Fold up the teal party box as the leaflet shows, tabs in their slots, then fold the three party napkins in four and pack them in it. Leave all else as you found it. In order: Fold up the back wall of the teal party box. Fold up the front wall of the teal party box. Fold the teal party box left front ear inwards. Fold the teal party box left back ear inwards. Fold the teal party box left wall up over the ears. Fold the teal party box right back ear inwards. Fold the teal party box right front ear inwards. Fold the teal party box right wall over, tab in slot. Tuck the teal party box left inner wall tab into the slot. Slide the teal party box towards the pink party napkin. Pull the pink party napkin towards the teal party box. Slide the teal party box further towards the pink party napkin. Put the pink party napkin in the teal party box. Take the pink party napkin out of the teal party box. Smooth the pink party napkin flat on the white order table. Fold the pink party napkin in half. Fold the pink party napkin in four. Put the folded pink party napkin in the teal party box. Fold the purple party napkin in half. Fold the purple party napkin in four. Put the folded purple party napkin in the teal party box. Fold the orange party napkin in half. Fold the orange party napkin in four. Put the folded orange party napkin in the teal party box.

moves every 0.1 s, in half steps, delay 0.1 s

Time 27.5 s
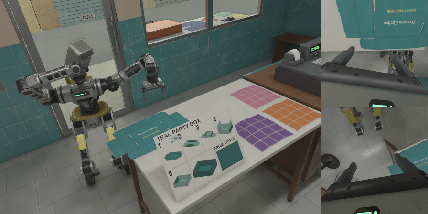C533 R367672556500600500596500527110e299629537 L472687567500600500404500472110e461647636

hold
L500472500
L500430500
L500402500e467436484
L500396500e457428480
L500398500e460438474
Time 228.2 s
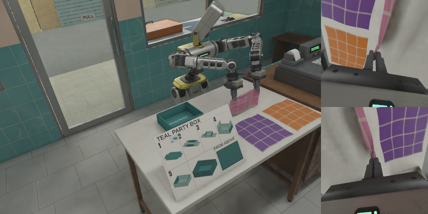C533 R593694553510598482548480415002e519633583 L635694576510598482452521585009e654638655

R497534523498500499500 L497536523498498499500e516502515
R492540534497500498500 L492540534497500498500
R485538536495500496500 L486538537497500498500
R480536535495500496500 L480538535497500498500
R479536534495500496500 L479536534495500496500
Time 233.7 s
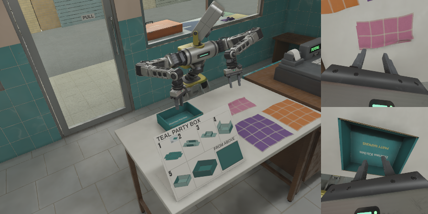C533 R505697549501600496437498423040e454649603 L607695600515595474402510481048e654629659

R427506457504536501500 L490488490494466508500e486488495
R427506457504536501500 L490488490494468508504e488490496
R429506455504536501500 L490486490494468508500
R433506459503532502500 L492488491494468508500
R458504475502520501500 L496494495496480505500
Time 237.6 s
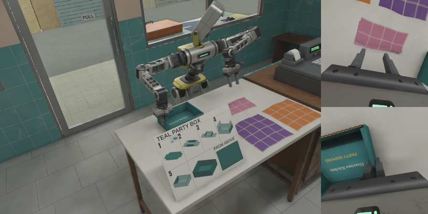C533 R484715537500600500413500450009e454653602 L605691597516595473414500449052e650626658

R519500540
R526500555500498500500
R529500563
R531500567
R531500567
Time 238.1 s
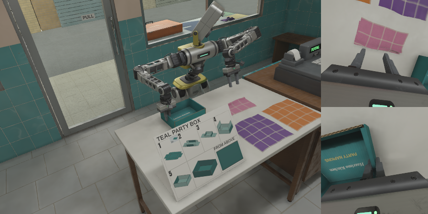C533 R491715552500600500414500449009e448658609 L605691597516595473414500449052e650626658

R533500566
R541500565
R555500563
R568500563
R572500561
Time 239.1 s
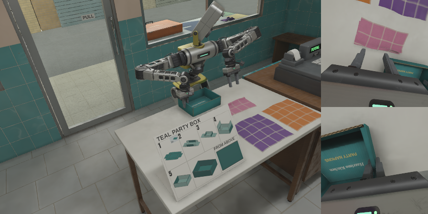C533 R525715583500600500414500449009e455653601 L604691597516595473414500449052e650626657

R576498546
R577500544
R577500547
R577500547
R577500547
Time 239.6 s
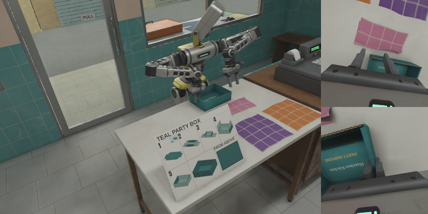C533 R546715596500600500414500449009e476644587 L604691597516595473414500449052e650626657

R563500539
R540500523e554486486
R523500513e535488494
R519498512
R515500509
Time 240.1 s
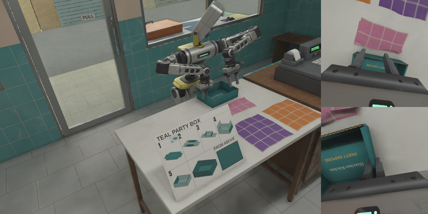C533 R557715602500600500414500449009e490640582 L604691597516595473414500449052e650626657

hold
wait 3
R500498500500500500519
hold
hold
hold
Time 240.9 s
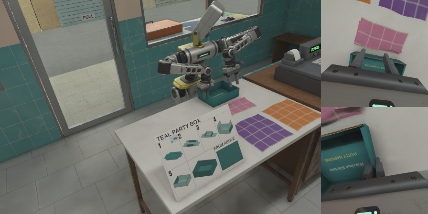C533 R558715603500600500414500449009e491640582 L605691597516595473414500449052e650626657

hold
hold
R500498500
R500488500
R500476500500500500504
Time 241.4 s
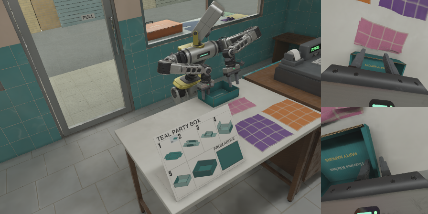C533 R558714603500600501414500449028e491640582 L605691597516595473414500449052e650626657

R501464498
R501452496
R502448494
R503450490500500500511
R498468470
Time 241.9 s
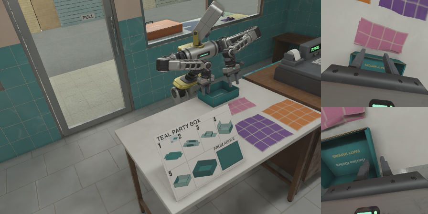C533 R558703602500600500414500449043e489635584 L605691597516595473414500449052e650626657

R492484448500500500509
R489494439
R495496435
R511502427502500501500e511502496
R528510418503500502500
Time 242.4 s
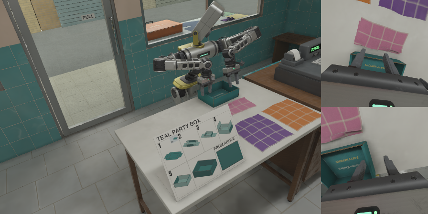C533 R557699587500600501414501449052e486637585 L604691597516595473414500449052e650626657

R538512415505500504500
R538512415505500504500 L500504500
R538512415503500502500 L496516495502502501500
R541512421503500502500 L496530489
R555518449505500504500 L497536485502502501500
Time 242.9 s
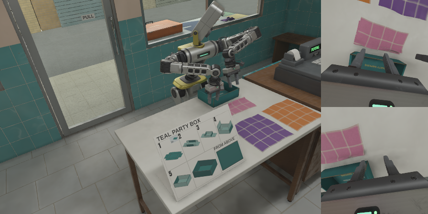C533 R566702564497600506414500449052e501640580 L604694596515595474413500450052e649628656

R569522480505500504500 L494536485502502501500
R576522496503500502500 L494536485502504501500
R578522497503500502500 L495538486502504501500
R576524496503500502500 L495538486502502501500
R576524500503500502500 L495538486502502501500
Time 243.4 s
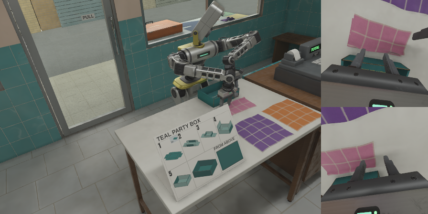C533 R585708559494599511414500449052e524646580 L603704592514596475412500452052e648634651

R576524523502504501500 L494536485502502501500
R579526546500506500500 L495536486502502501500e490518487
R580526557500508500500e568514527 L495536486502504501500e490520487
R574528555500508500500e564514529 L495538486502504501500e491520488
R545536537e538516519 L496542492
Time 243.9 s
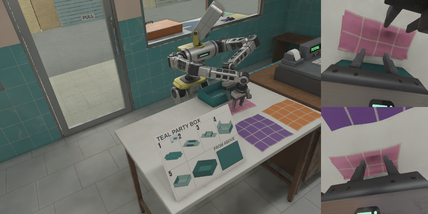C533 R606714568493599513411500453052e544651587 L601714588512596477411500454052e645640647

R512544517 L497544498
R498536503 L498534499
R497524500 L502524501
R498512499 L502512501
L500504500
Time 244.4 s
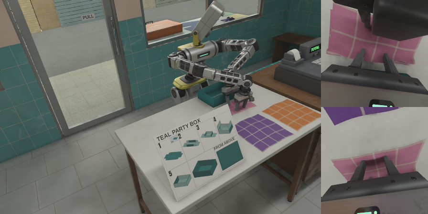C533 R609723572493599513411500455052e546655588 L601723588512597477411500455052e644644646

hold
hold
L500502500
R500504500500500500494 L500504500500500500494
hold
hold
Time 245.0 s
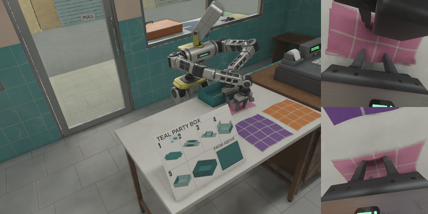C533 R609723572494599512411500455046e546655588 L601723588512596476411500455046e644644646

R498504499500500500497 L501504498502500501497
hold
hold
hold
R500504500502500501494 L502504501500500500494
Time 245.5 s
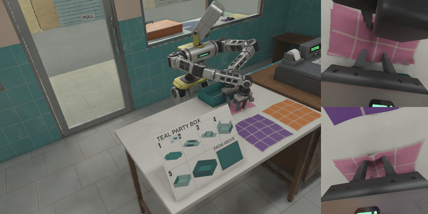C533 R609723572494599512411500455044e546655588 L601723588511597477411500455043e645644646

hold
R500504500500500500500
L500504500
hold
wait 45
R500504500500500500494 L500504500500500500494
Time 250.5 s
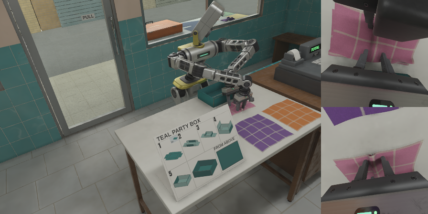C533 R609723572494599512411500455038e546655588 L601723588512597477411500455037e645644646

hold
R498504499502500501495 L500504500500500500497
hold
hold
hold
R500504500500500500494 L500504500500500500494
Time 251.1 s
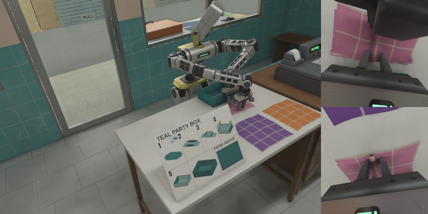C533 R609723572494599513411500455029e546655588 L601723588512596476411500455029e645644646

hold
L500504500500500500497
hold
hold
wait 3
L502504501502500501503
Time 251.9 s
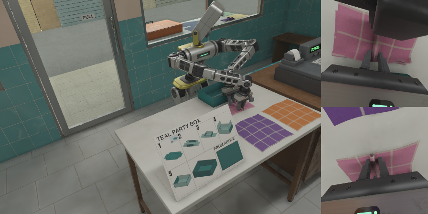C533 R609723572494599512411500455023e546655588 L601723588512596476411500455020e645644646

hold
L501504498500500500497
hold
hold
L500504500500500500509
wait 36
R500504500500500500494 L502504501502500501494
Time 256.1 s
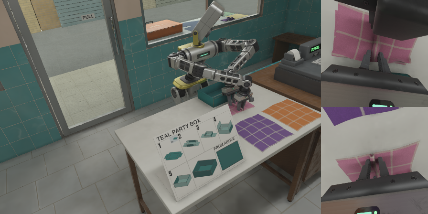C533 R609723572494599512411500455023e546655588 L601723588512596476411500455022e645644646

hold
R498504499500500500497 L501504498500500500497
hold
hold
hold
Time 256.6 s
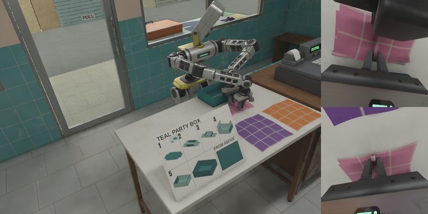C533 R609723572494599512411500455015e546655588 L601723588511596476411499455014e645644646

R500504500502500501495 L502504501501500498495
hold
R500504500500500500497 L502504501500500500497
hold
R500504500500500500497 L500504500502500501497
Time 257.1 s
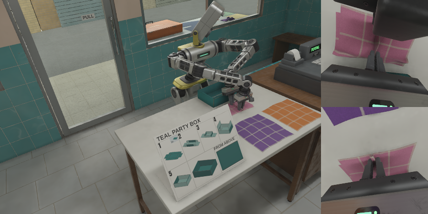C533 R609723572494599512411500455011e546655588 L601723588512596476411500455004e645644646

hold
R498504499500500500497
hold
hold
L500502500500498500504
hold
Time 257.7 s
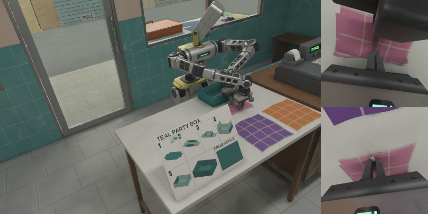C533 R609723572494599512411500455010e546655587 L601723587511597477411500455003e645645646

hold
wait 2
R500494500 L499492502
R500484500 L500482503
R500476500500500500497 L500476500
R498472499 L500474500
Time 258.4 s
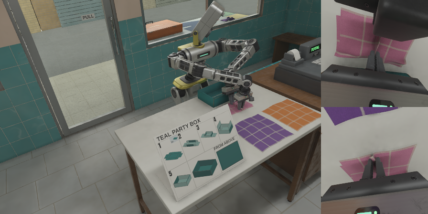C533 R609721572494599512411500455010e545653587 L601721588512597477411500454003e645643646

R500460497 L501460498
R501446498 L501444498e500468510
R502438501 L499438502e497464510
R499438502 L499440502e499468512
R498438499 L500440500e500472510
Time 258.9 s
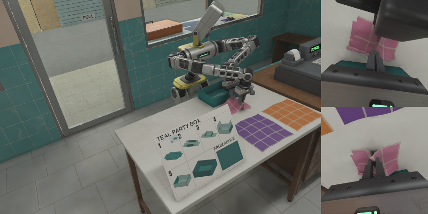C533 R609708572494599512411500455010e544646588 L601707588512596476411500454003e645635649

R500438500 L500438500e499470512
R498432506 L496430505
R494424508 L494424511
R493420509 L493420512
R492422514 L492422514
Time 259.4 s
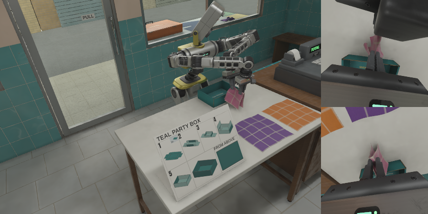C533 R608689573494599512411500455010e543637590 L600689589512596476411499454003e645627653

R488428529 L488428529
R484438543 L486438545e501460528
R483462558500498500500 L483462558
R484486563500496500500 L481488564503498500500
R485500565502496501500 L481500564503496500500
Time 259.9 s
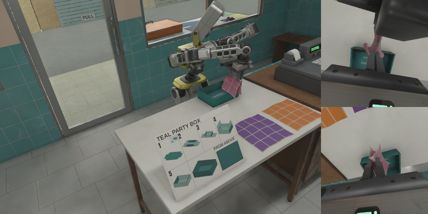C533 R605674584494599512411500454010e537628590 L597673600512596476411500454003e646619660

R485502565502496501500 L481502564500494500500
R483502568500496500500 L483500565
R484502566500496500500 L481500567502496501500e504480524
R484502566500496500500 L481500564503496500500
R485502565500496500500e491484505 L482502562503496500500
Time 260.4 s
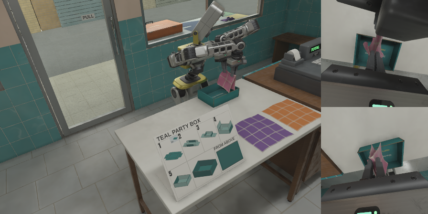C533 R601674602493599512413500451010e532625590 L592673618513597477413500450003e648614665

R490508553e494488505 L487508553
R492514539e499496502 L492512539
R494516534 L493514532
R494516531 L492514529
R496510522 L495510519
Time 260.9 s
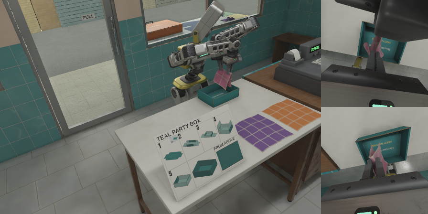C533 R598676614493599511414500450010e532623591 L589676630513597478414500449003e648612668

hold
L500500500
hold
hold
hold
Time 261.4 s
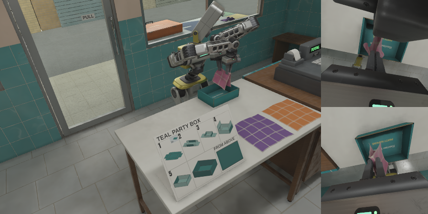C533 R598677616493599512414500450010e532623591 L588677631513597478414500449003e648612668

hold
hold
hold
hold
hold
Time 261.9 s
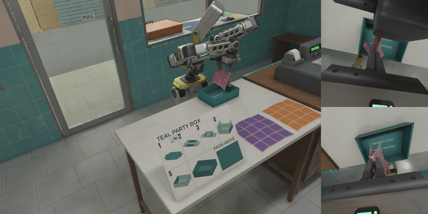C533 R598677616493599512414500450010e532623591 L588677631513597478414500449003e648612668

hold
hold
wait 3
R495508491511502506495 L496500492508502506490
R488514483520506510500 L492500484517506511500
R484518478523508513500 L490500480521508512500
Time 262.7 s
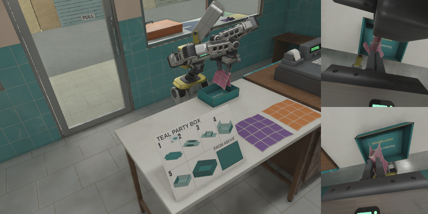C533 R597678615491598517413500451009e531626589 L588677630510598482413500450003e649615666

R483516479521508512500 L489500481521508512500
R483514482521508512500 L491500483521508512500
R486514482521508512500 L490500480521508512500
R485516483521508512500 L490500480521508512500
R484516485523508510500 L489500481523508510500
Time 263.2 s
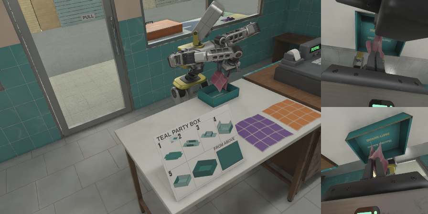C533 R593682610482591538409500458009e530634585 L585677625499600502410500457003e648622659

R482514484523506510500 L489500481523508510500
R482514484523506510500 L489500481523508510500
R485514486523508510500 L492500481523508510500
R484514488523508510500 L492500481523508510500
R484514488523508510500 L491500483524508508500
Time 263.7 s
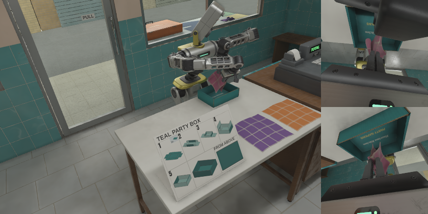C533 R588686606478579558407500464009e528642582 L583677620490596524407500464003e643629651

R486512489522508507500 L491500483522508507500
R491508493514504505500 L493500489
L497500498504500501500
L500500503500500500500
R500500500 L500500500
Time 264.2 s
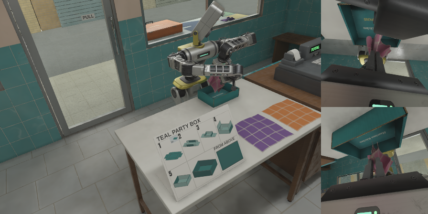C533 R586688604477569568405500468009e528646581 L581677617488592537405500468003e639632647

hold
hold
hold
hold
hold
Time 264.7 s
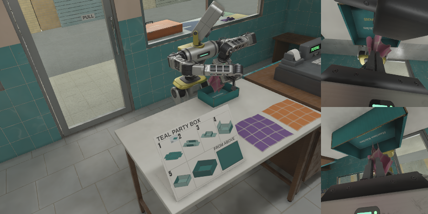C533 R586688604477570568405500468009e528646581 L581677617488592537405500468003e639632647

hold
hold
hold
hold
hold
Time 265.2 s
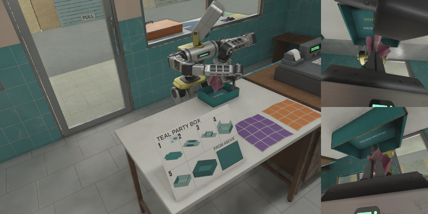C533 R586688604477570568405500468009e528646581 L581677617488592537405500468003e639632647

hold
hold
hold
hold
hold
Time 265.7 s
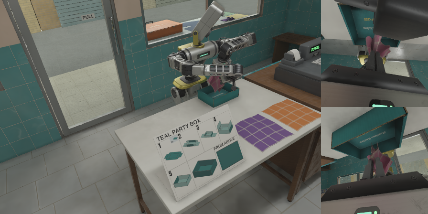C533 R586688604477570568405500468009e528646581 L581677617488592537405500468003e639632647

hold
hold
hold
hold
R499502502501500498531
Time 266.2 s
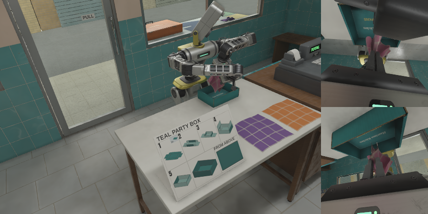C533 R586688604477570568405500468009e528646581 L581677617488592537405500468003e639632647

R499504504
R498506506500500500500
R497506508
R497508508
R498508506
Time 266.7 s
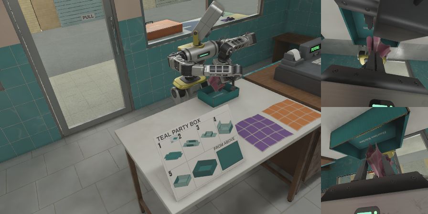C533 R585690605477569568405500468040e527647581 L581677617488592537405500468003e639632647

hold
hold
hold
hold
hold
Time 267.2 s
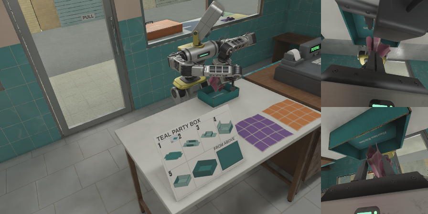C533 R585690606477569568405500468040e526647581 L581677617488592537405500468003e639632647

hold
hold
hold
R497504508504504501500 L500500500504504501500
R493508515509508502500 L500500500510508503500e489502494
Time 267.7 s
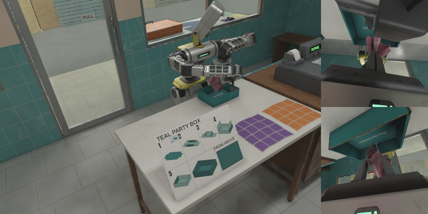C533 R585691606478569569405500469040e526648581 L581677617488592538405500469003e639632646

R492510517510510503500 L500500500512510504500
R493508515512510504500 L500500500510510503500
R493508515512510504500 L502500501510510503500
R492508514510508503500 L500500500509508502500
R494506508 L500500500506504502500
